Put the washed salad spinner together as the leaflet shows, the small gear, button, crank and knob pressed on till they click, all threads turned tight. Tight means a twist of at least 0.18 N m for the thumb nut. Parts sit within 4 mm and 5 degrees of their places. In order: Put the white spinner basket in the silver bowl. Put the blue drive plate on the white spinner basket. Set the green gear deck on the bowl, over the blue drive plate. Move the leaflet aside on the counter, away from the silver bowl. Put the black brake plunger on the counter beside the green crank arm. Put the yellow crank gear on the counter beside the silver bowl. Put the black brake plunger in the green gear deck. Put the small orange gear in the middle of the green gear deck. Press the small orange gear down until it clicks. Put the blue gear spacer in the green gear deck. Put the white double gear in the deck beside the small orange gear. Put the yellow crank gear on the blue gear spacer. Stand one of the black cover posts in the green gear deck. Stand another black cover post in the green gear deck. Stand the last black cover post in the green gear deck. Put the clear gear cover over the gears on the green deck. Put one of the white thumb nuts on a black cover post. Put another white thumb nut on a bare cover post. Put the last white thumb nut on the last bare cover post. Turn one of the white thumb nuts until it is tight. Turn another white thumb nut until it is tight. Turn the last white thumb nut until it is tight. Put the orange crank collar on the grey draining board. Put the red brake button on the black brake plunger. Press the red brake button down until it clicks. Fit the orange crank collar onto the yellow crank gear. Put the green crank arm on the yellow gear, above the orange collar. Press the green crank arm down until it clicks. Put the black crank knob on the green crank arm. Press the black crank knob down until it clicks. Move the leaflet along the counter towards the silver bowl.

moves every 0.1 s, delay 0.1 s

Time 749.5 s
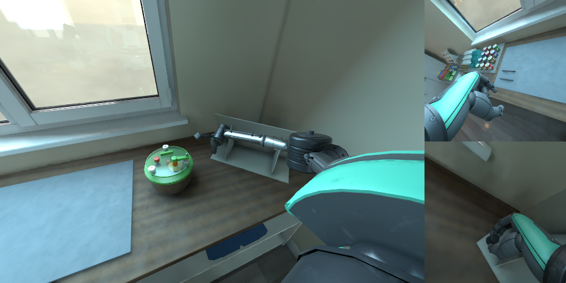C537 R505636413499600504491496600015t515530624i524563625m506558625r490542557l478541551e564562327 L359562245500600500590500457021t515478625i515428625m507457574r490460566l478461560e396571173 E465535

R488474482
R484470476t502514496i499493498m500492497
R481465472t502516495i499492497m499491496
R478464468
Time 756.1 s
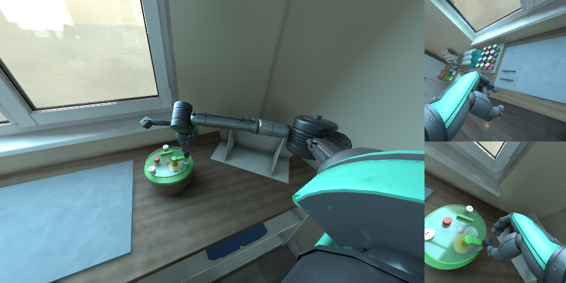C537 R475594369500600504491496600032t515524624i524570625m506570625r490540566l478539560e563552331 L359562245500600500590500457021t515478625i515428625m507457574r490460566l478461560e396571173 E465535

R501500500m500495500
Rt500503501i500497501m500495500
Rt500503501i500497501m500495500
Rt500504500i500496500m500495500
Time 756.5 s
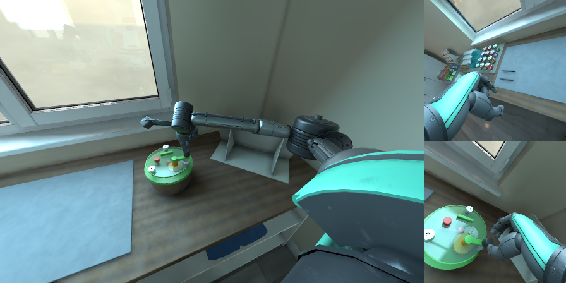C537 R475594369499600504491496600023t515528624i524567625m506564625r490540566l478539560e563552331 L359562245500600500590500457021t515478625i515428625m507457574r490460566l478461560e396571173 E465535

Rt500506500i500494500m500495500
Rt500506500i500494500m500495500
Rt500505500i500495500m500495500
Rt500505500i500494500m500495500
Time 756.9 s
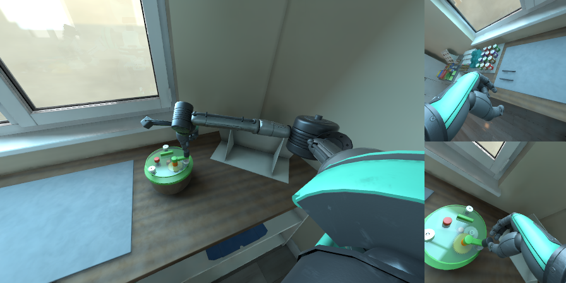C537 R475594369499600504491496600011t515534625i524561626m506558625r490540566l478539560e563552331 L359562245500600500590500457021t515478625i515428625m507457575r490460566l478461560e396571173 E465535

Rt500506500i500494500m500495500
Ri500494500m500495500
R500500500t500506500i500494500
R500502500t500504499i499497499m500498499
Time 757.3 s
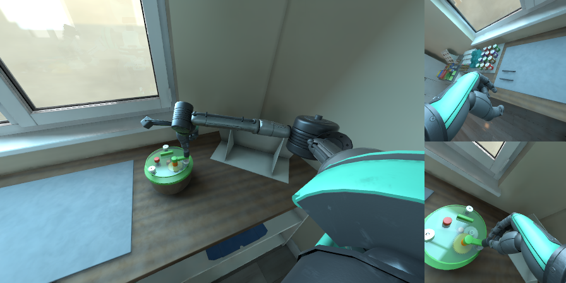C537 R475594369499600504491496600000t515540625i524554626m506552626r490540566l478539560e563552331 L359562245500600500590500457021t515478625i515428625m507457574r490460566l478461560e396571173 E465535

R500505500t500509497i499495498m500495498r500500499l501500498
R500506500t501512495i498494497m499494497r500500497l501500497
R500505500t500505498i500497499m500497499
Rt500504499r500500497l500500497
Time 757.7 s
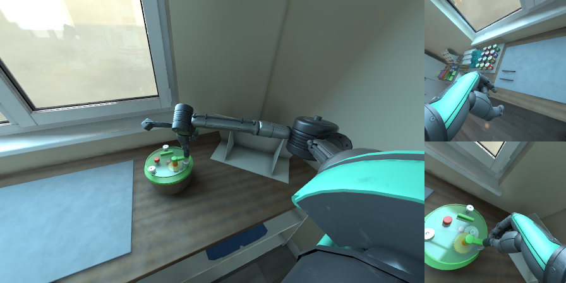C537 R475596369499600504491496600000t515543624i523551625m506550625r490540564l479539558e563553331 L359562245500600500590500457021t515478625i515428625m507457574r490460566l478461560e396571173 E465535

Rm500498499r500500497
Rr500501498l500501498
hold
R500500500
R500501500
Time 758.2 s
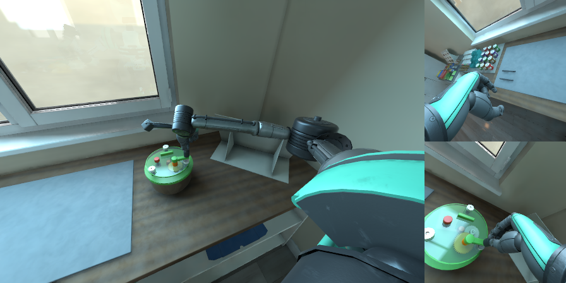C537 R475596369499600504491496600000t515542624i524551625m506550625r490541561l479540555e563553331 L359562245500600500590500457021t515478625i515428625m507457574r490460566l478461560e396571173 E465535

R500502500
R500502500
hold
Rt500506498i499497499m500497499
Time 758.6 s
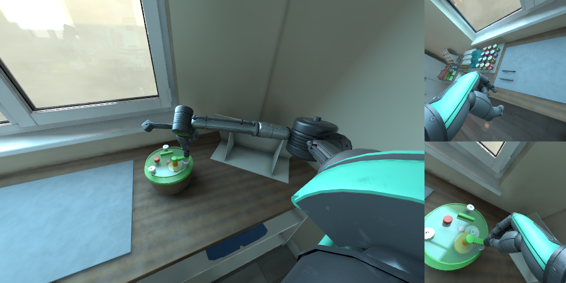C537 R475597369499600504491496600000t515542624i524551625m506550625r490541561l479540555e563553331 L359562245500600500590500457021t515478625i515428625m507457574r490460566l478461560e396571173 E465535

Rt501512496i498494498m499494497r499501499
Rt501515494i498493497m499493496r499501498l500501498
R500503500t501513495r500500497
R500505500i498494498m500494497r500501497
R501506499t501513495i498494498l500501498
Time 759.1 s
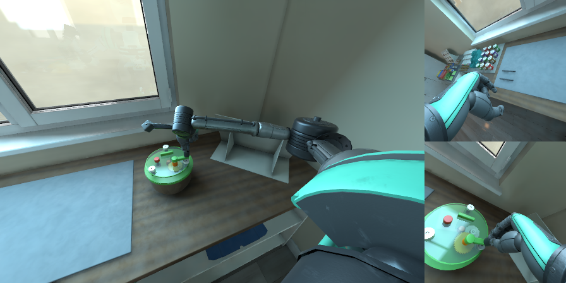C537 R475597369499600504491496600000t515544624i524550625m506549625r490541559l478541553e563554331 L359562245500600500590500457021t515478625i515428625m507457575r490460566l478461560e396571173 E465535

R501508499r500501498
R501510500t501511496i498495498m499495497r500501499
R501512500t501510496
R501513500t501511496
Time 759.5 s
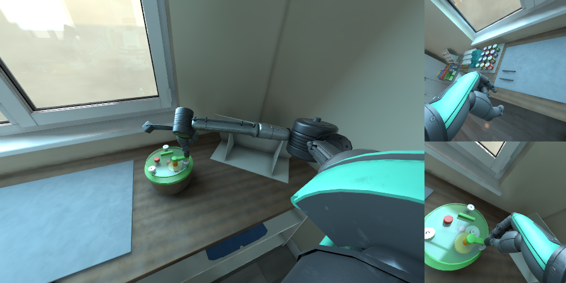C537 R474598370498600505491495599000t515544624i523550625m506549625r490542557l478542551e563554331 L359562245500600500590500457021t515478625i515428625m507457574r490460566l478461560e396571173 E465535

R501514500t502512495i499494497
R501515501t502513495m500494497
R501514500
R501510500
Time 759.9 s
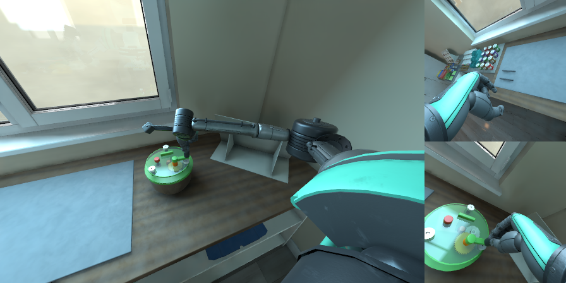C537 R474598370498600506491494599000t515544624i524550625m505549625r490543556l478542551e563554331 L359562245500600500590500457021t515478625i515428625m507457574r490460566l478461560e395571174 E465535

R500506500
R500502500
R501499500
R501499500r500500499
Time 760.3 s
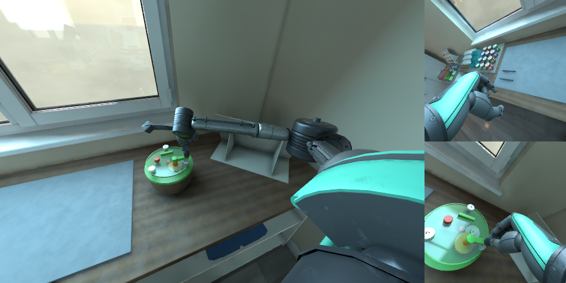C537 R475598369499600505491495599000t515544624i524550625m506549625r490543556l478542551e563554331 L359562245500600500590500457021t515478625i515428625m507457574r490460566l478461560e396571173 E465535

hold
hold
hold
hold
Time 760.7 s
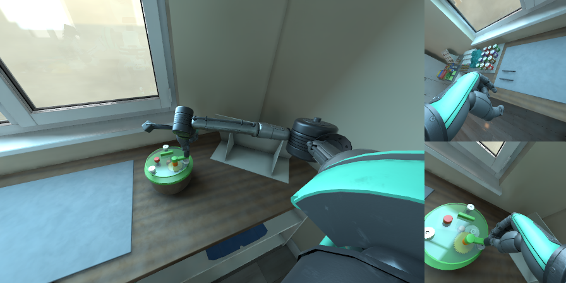C537 R475597369499600504491496600000t515544624i524550625m506549625r490543556l478542551e563554331 L359562245500600500590500457021t515478625i515428625m507457574r490460566l478461560e396571173 E465535

Ri498494498
hold
hold
R500502501
R500504501
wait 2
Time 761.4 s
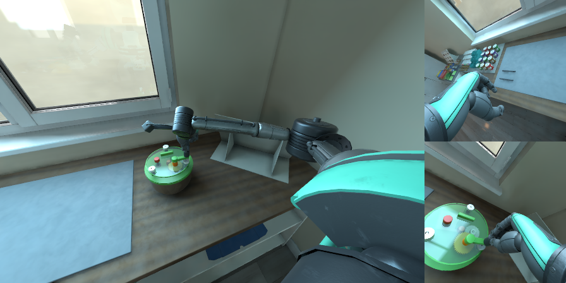C537 R475598370499600505491495599000t515544624i524550625m506549625r490543556l478542551e563554331 L359562245500600500590500457021t515478625i515428625m507457574r490460566l478461560e396571173 E465535

R501505500
R501507500
R501509499
R500511499
R500512500e499500501
R500514500
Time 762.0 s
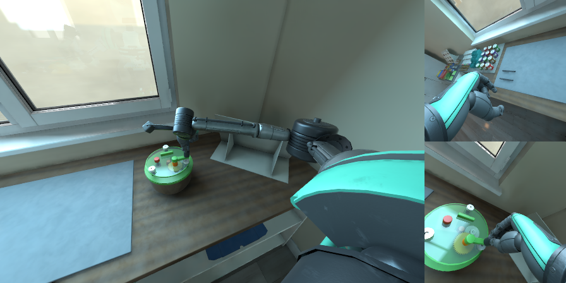C537 R475598370498600505491495599000t515544624i524550625m506549625r490543556l478542551e563554331 L359562245500600500590500457021t515478625i515428625m507457575r490460566l478461560e395571173 E465535

R500516500
R500517499
hold
hold
R500514499
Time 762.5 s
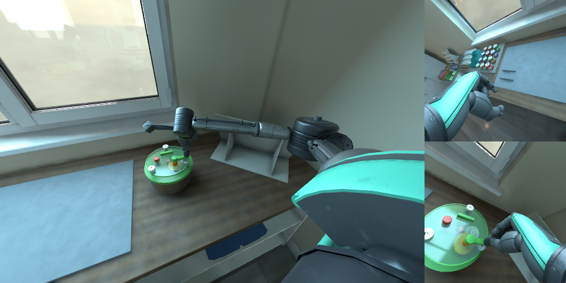C537 R474598370498600506491494599000t515544624i524550625m506549625r490543556l478542551e563553331 L359562245500600500590501457021t515478625i515428625m507457574r490460566l478461560e395571174 E465535

R500510499
R500506500
R500503500
R500503499
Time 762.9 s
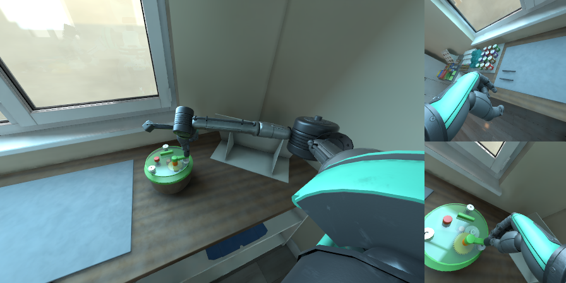C537 R475597370499600505491495599000t515544624i524550625m506549625r490543556l478542551e564553331 L359562245500600500590500457021t515478625i515428625m507457574r490460566l478461560e395571173 E465535

R500503499
hold
hold
R500495500t501509497i499497499m500497498r500500501
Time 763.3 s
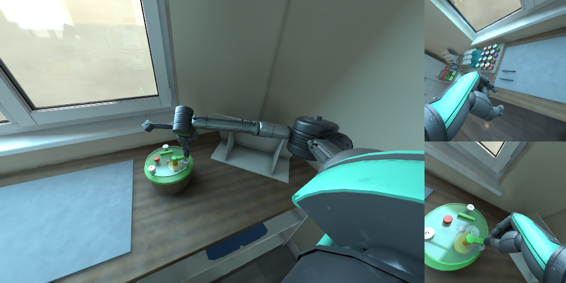C537 R475597369499600505491495599000t515544624i524550625m506549625r490543556l478542551e563553331 L359562245500600500590500457021t515478625i515428625m507457574r490460566l478461560e395570173 E465535

R501486500t500494500i501509501m501510501r500499504l500500502
R506478503500498500500t500478501i501520501m500518501r500497505l501497505
R513477505499495499500t500474501i500524500m500522501r500498508l501496506
R519482506497490499500t500477500m500520500l501498506
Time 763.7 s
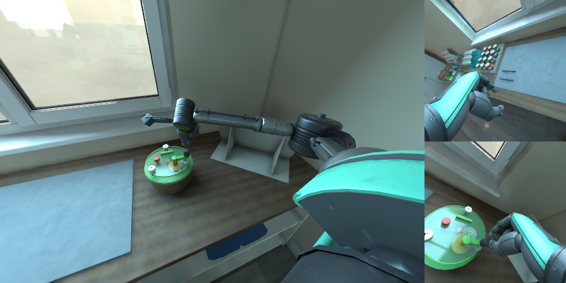C537 R477591370499600504489496599014t515533624i525562626m506561626r490541560l478540554e565551331 L359562245500600500590500457021t515478625i515428625m507457574r490460566l478461560e396570173 E465535

R522487507495485499500i499510499r500500504
R522492509495482499500r500500502l500500502
R520494509495482499500l500500501
R519495508495482499500i500501500
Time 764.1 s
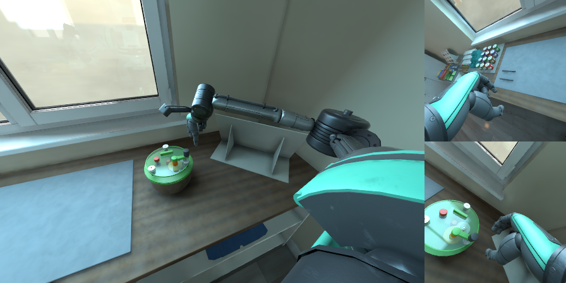C537 R485586373501600498468502595045t515517624i524576625m506577625r490540565l479539559e574547328 L359562245500600500590500457021t515478625i515428625m507457574r490460566l478461560e395571173 E465535

R518495507496482498500
R517495506496482498500
R516496506496482498500
R515497506496482498500
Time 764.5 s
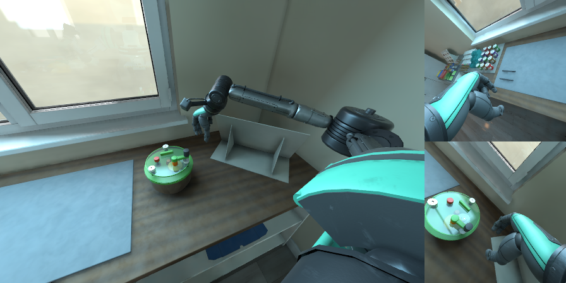C537 R492584375505600493445508583046t515516624i524577625m506577625r490540566l479539559e582544325 L359562245500600500590500457021t515478625i515428625m507457574r490460566l478461560e395571173 E465535

R515497506496482497500
R514497506496482497500
R514497505497482496500e501495500
R514497505497482496500
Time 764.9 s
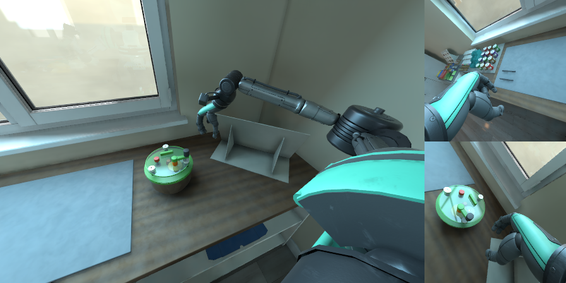C537 R498583378511599490426515565046t515516624i524577625m506577625r490540566l479539559e584543324 L359562245500600500590500457021t515478625i515428625m507457574r490460566l478461560e395571173 E465535

R514496505497482496500
R512497504497482496500
R512497505498482496500
R513497505498482496500
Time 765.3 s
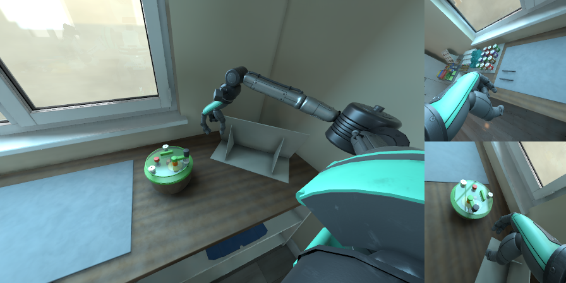C537 R504582380519598490413522544046t515516624i524577625m506577625r490540566l479539559e583542324 L359562245500600500590500457021t515478625i515428625m507457574r490460566l478461560e395571173 E465535

R513497504498482496500
R513497504498482495500
R513497504499482495500
R512497504499482495500
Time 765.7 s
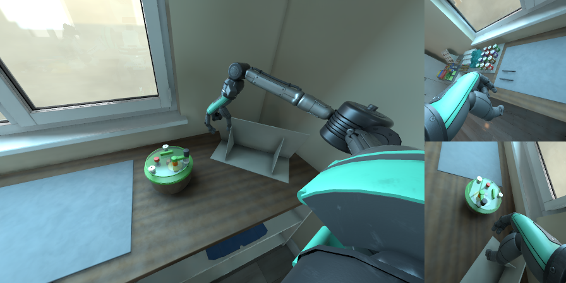C537 R510581382527596494406528519046t515516624i524577625m506577625r490540566l479539559e580542326 L359562245500600500590500457021t515478625i515428625m507457574r490460566l478461560e395571173 E465535

R512497504499483495500
R513497504500483495500
R513497504500482495500
R513497503501482495500
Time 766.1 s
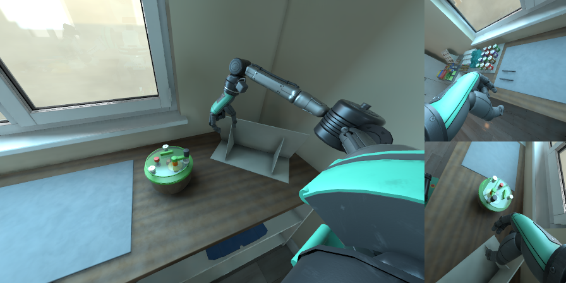C537 R516580384534594502406534495046t515516624i524577625m506577625r490540566l479539559e578542327 L359562245500600500590500457021t515478625i515428625m507457574r490460566l478461560e395571173 E465535

R513497503501482495500
R514497504501482495500
R514497504501482495500
R514497503501482496500e501493500
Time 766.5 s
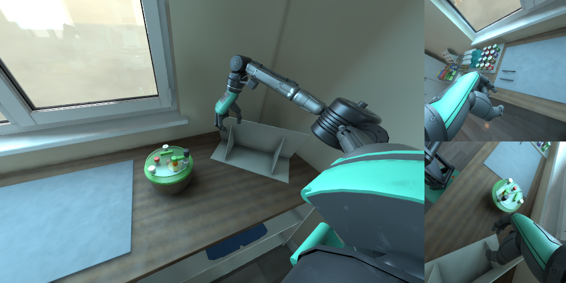C537 R521578386539591513413541472046t515516624i524577625m506577625r490540566l479539559e576541328 L359562245500600500590500457021t515478625i515428625m507457574r490460566l478461560e395571173 E465535

R514497503501482496500e501494500
R515496504502483496500
R515497503502483496500
R516497504503482496500
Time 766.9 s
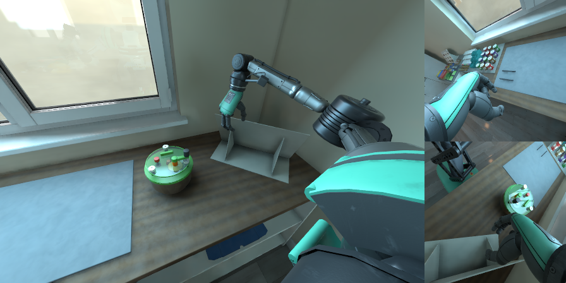C537 R527577388539589525425546452046t515516624i524577625m506577625r490540566l479539559e576540328 L359562245500600500590500457021t515478625i515428625m507457574r490460566l478461560e395571173 E465535

R517497504503482496500
R518497504503482496500
R518496504503482496500
R520496505503482497500
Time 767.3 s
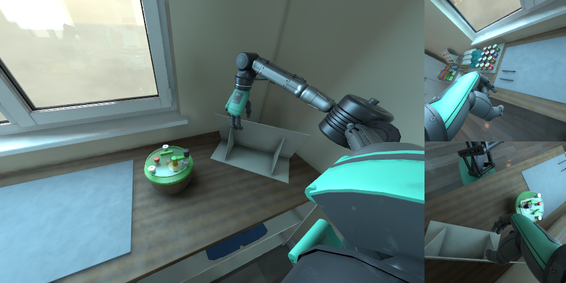C537 R534576390535585539443553437046t515516624i524577625m506577625r490540566l479539559e579539327 L359562245500600500590500457021t515478625i515428625m507457574r490460566l478461560e396571173 E465535

R521497506503483497500
R524498506504483497500
R525499506504483498500
R523501506503488499500
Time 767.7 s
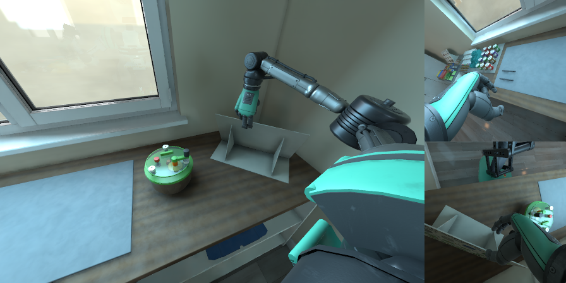C537 R543575393527581552462558428046t515516624i524577625m506577625r490540566l479539559e584538324 L359562245500600500590500457021t515478625i515428625m507457574r490460566l478461560e396571173 E465535

R517503505501494499500
R509503504
R503502502500499500500
hold
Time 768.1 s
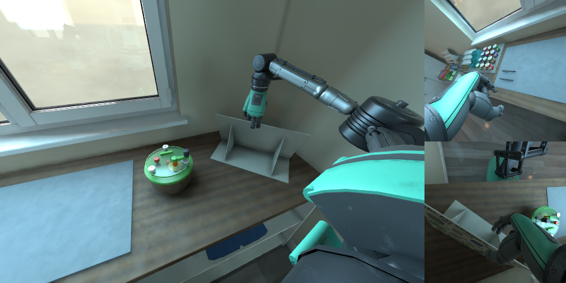C537 R549576395523580555469560426046t515516624i524577625m506577625r490540566l479539559e587538322 L359562245500600500590500457021t515478625i515428625m507457574r490460566l478461560e395571173 E465535

hold
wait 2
R502504503
R504509506
R506513508500501500500
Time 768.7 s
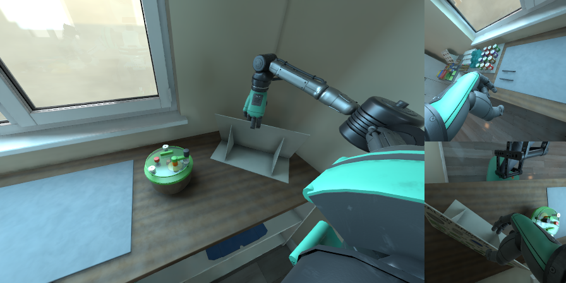C537 R549576396523580556470560426046t515516624i524577625m506577625r490540566l479539559e587538322 L359562245500600500590500457021t515478625i515428625m507457574r490460566l478461560e395571173 E465535

R506514509
R506514510
R505514509
R503511507
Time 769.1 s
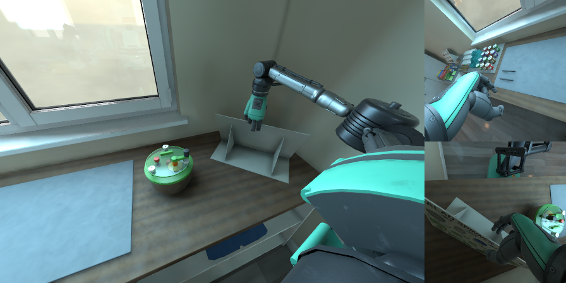C537 R551582399523580555469560426046t515516624i524577625m506577625r490540566l479539559e586539322 L359562245500600500590500457021t515478625i515428625m507457574r490460566l478461560e395571173 E465535

R502508505
R501504503
R501501501
hold
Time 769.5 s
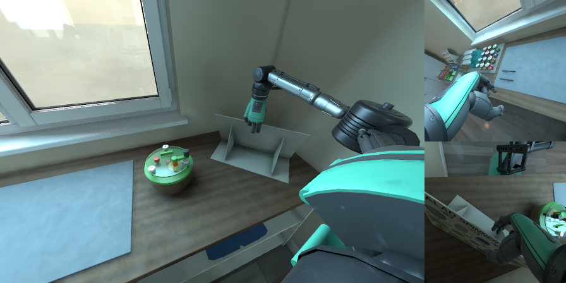C537 R552586402523580555469560426046t515516624i524577625m506577625r490540566l479539559e585540323 L359562245500600500590500457021t515478625i515428625m507457574r490460566l478461560e396571173 E465535

Rt500503500i500497500m500497500
R500499500500501500500t500505500i500495500m500495500
Rm500495500
R500500500t500504500i500495500m500495500
Rt500503500i500495500m500495500
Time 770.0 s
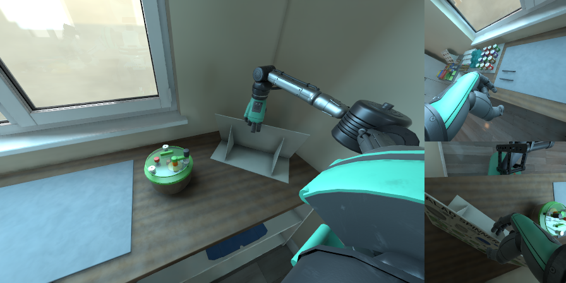C537 R553586402524580555468560426037t515520624i524572625m506573625r490540566l479539559e585540323 L359562245500600500590500457021t515478625i515428625m507457574r490460566l478461560e395571173 E465535

Rt500503500i500495500m500495500
Rt500503500i500495500m500495500
Rt500503500i500495500m500495500
Rt500503500i500495500m500495500
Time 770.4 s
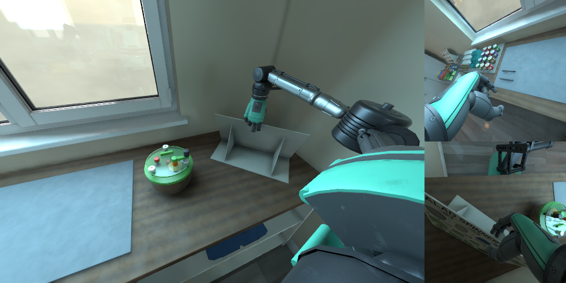C537 R553586402524580555468560427028t515523624i524566625m506567625r490540566l479539559e585540323 L359562245500600500590500457021t515478625i515428625m507457574r490460566l478461560e395571173 E465535

Rt500503500i500495500m500495500
Rt500504500i500495500m500495500
Ri500495500m500495500
Rt499504500i500495500m500495500
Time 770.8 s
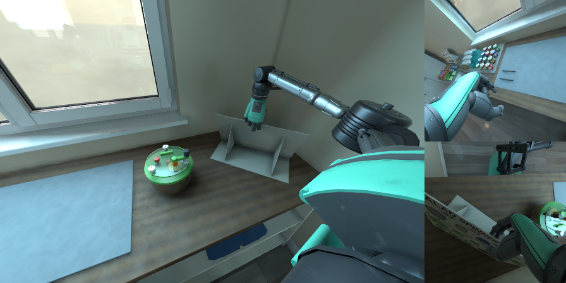C537 R553586402524580555468560426018t516527624i524560625m506560625r490540566l479539559e585540323 L359562245500600500590500457021t515478625i515428625m507457574r490460566l478461560e395571173 E465535

Rt499504500i500495500m500495500
Rt500504500i500495500m500495500
Rt500504501i500494500m500500499
Rt500504500i500495499
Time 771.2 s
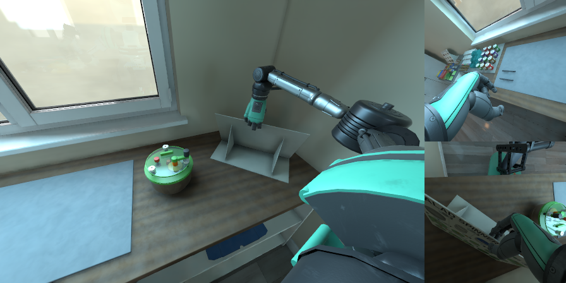C537 R553586402524580555468560426009t515532624i524555626m506555626r490540566l479539559e585540323 L359562245500600500590500457021t515478625i515428625m507457574r490460566l478461560e396571173 E465535

Rt500505500i500499499
Rt500506500
Rt500505500m500501501
Rt500505500i499500500
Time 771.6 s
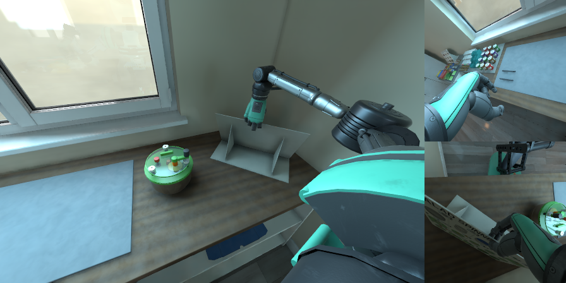C537 R553586402524580555468560426004t515537625i524554625m506557625r490540566l479539559e585540323 L359562245500600500590500457021t515478625i515428625m507457575r490460566l478461560e395571173 E465535

Rt500504500
Rt501513495i498493497m499494497r500500499l500500499
Rt503524489i497486494m499488494r500500497l501500497
Rt504532482i496481491m499484491
Rt504530483m499487492r500500497
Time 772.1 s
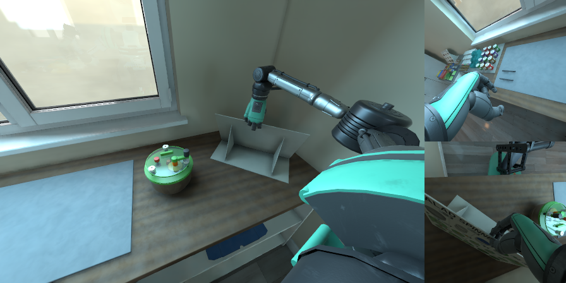C537 R553586402524580555468560427000t515542624i524555625m506555624r490540565l479539558e585540323 L359562245500600500590500457021t515478625i515428625m507457574r490460566l478461560e395571173 E465535

Rt504530484i497480491m499486493r500500497l501500497
Ri501480491
Rm499487494r500500497
Rt504531483i500482491m496487493r500500497l500500498
